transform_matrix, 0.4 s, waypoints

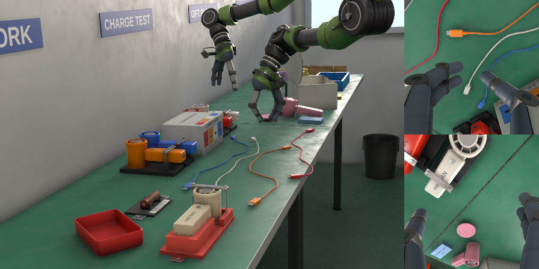R 604 -230 950, 0 0 -100, 71 -71 0, 126, tips 0 -75 146, 12 74 147, -12 74 147. L 383 40 898, -1 0 -100, 71 70 0, 25, tips 0 21 145, 12 -21 147, -12 -21 147. Base. Camera -27 1644 1263, 35 -90 -24, -94 -35 -5
right matrix: 0.705 0.709 0.000 0.604 0.709 -0.705 -0.002 -0.230 -0.002 0.001 -1.000 0.950; gripper: 0.126; thumb: 0.000 -0.075 0.146; index: 0.012 0.074 0.147; middle: -0.012 0.074 0.147
left matrix: -0.701 0.713 -0.006 0.383 0.713 0.701 0.001 0.040 0.005 -0.004 -1.000 0.898; gripper: 0.025; thumb: 0.000 0.021 0.145; index: 0.012 -0.021 0.147; middle: -0.012 -0.021 0.147
base: 0.000 0.000 0.000

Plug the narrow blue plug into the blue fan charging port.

right matrix: 0.705 0.709 -0.001 0.605 0.709 -0.705 -0.002 -0.231 -0.002 0.001 -1.000 0.949
left matrix: -0.297 0.955 0.001 0.500 0.955 0.297 0.003 -0.026 0.002 0.002 -1.000 0.889; thumb: 0.000 0.022 0.145
